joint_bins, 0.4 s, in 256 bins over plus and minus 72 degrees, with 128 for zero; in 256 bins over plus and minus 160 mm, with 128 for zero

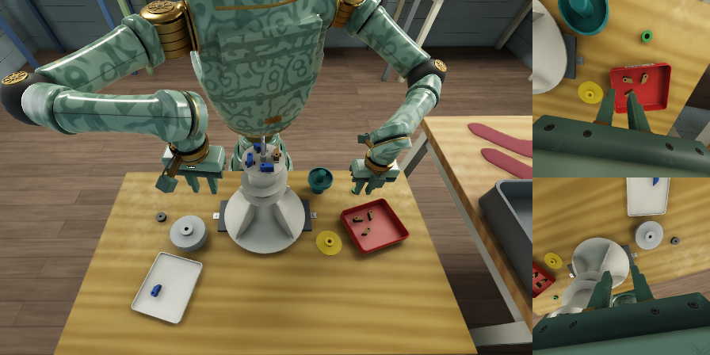R joints 94 62 -84 123 -127 115 49, 396 -267 319, -1 0 -100, -45 -89 1, 31. L joints 67 35 -75 100 102 -112 76, 466 160 170, 0 1 -100, 36 93 1, 20. Torso joints 335. Base. Camera 743 -247 794, -55 20 -81, 36 93 -1

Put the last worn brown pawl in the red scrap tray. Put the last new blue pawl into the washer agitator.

112 138 124 113 125 107 120 72 149 119 120 139 151 117 157 47 128 128 128 128
